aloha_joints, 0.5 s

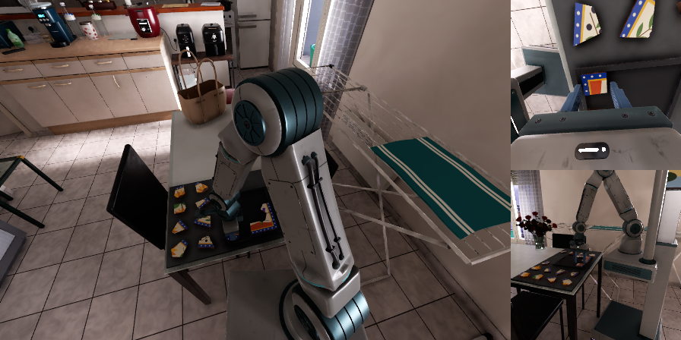R joints -31 27 10 136 -14 19 -49, 326 222 809, 0 0 -100, 98 20 0, 53. Torso joints 480. Base. Camera 2 147 1490, 68 -3 -74, -4 -100 0
[-0.538, 0.466, 0.176, 2.366, -0.245, 0.326, -0.847, 0.48, 0.480, 0.000, 0.000, 0.000]

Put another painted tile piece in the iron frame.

[-0.192, 0.483, 0.220, 2.250, -0.244, 0.430, -1.230, 0.59, 0.479, 0.000, 0.000, -0.001]
